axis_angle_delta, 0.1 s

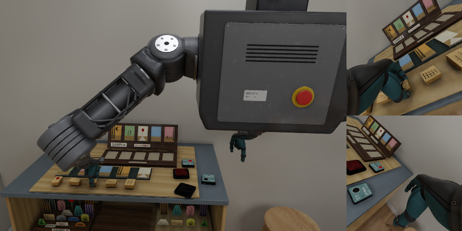R 394 -60 123, -1 0 -100, 94 34 -1, 53, tips 15 0 124, 15 93 125, 6 44 74, -10 40 66. L 269 576 32, 0 0 -100, -99 -12 0, 24, tips 15 -28 124, 24 -67 125, 6 -67 125, -10 -40 61. Base. Camera -620 209 652, 95 3 -33, 4 -100 2

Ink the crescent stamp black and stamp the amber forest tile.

right position: 0.0 0.0 0.0; gripper: 5.3; thumb: 0.0 0.0 0.0; index: 0.0 0.0 0.0; middle: 0.0 0.1 0.0; ring: 0.0 0.0 0.0
left position: -0.1 -0.6 2.0; gripper: 0.9; thumb: 0.4 -3.3 -1.4; index: -0.3 1.8 -0.6; middle: -0.1 1.6 -0.6; ring: 0.0 -0.1 -0.3
base: 0.0 0.0 0.0
